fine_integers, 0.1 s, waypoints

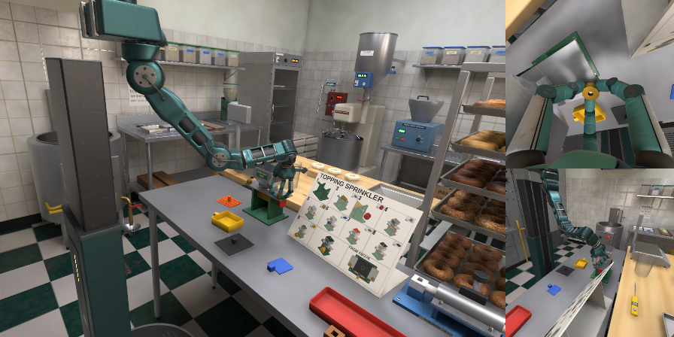R 575 -161 146, 1 13 -99, -85 -52 -8, 20, tips 0 -17 152, 17 10 151, -16 9 150. Base. Camera -289 -886 634, 65 69 -32, 74 -67 6
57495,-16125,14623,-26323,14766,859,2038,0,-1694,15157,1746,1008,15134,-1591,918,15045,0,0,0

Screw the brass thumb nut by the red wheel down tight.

57333,-16232,14812,-25060,16606,684,471,0,1110,13354,-1682,-1050,12358,1515,-885,12546,-6,0,-5
